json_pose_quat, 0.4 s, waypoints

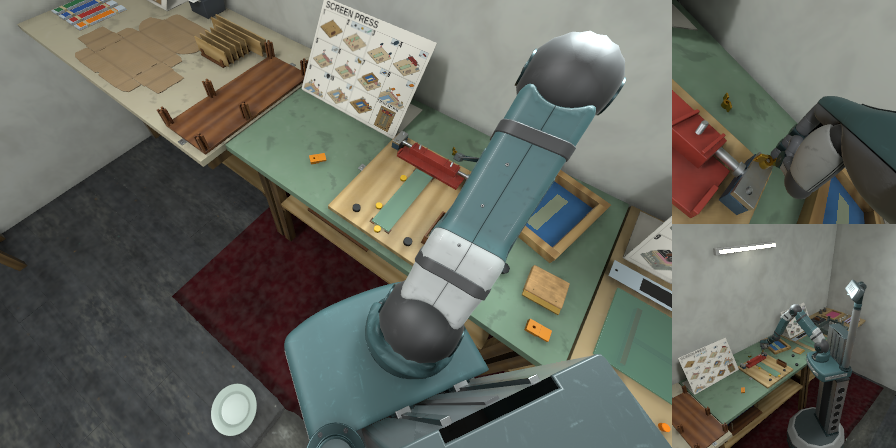R 415 -472 49, 10 -14 -98, 57 -80 18, 0, tips 21 44 80, 18 47 124, 6 44 74. Base. Camera 3 149 766, 47 -18 -87, -35 -94 0
{"arm": {"position": [0.415, -0.472, 0.049], "rotation": [0.084, 0.948, 0.305, 0.026], "gripper": 0.000, "thumb": [0.021, 0.044, 0.080], "index": [0.018, 0.047, 0.124], "middle": [0.006, 0.044, 0.074]}, "base": [0.000, 0.000, 0.000]}

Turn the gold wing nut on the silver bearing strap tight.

{"arm": {"position": [0.402, -0.470, 0.050], "rotation": [0.084, 0.950, 0.298, 0.026], "index": [0.017, 0.048, 0.124], "middle": [0.006, 0.043, 0.075]}}
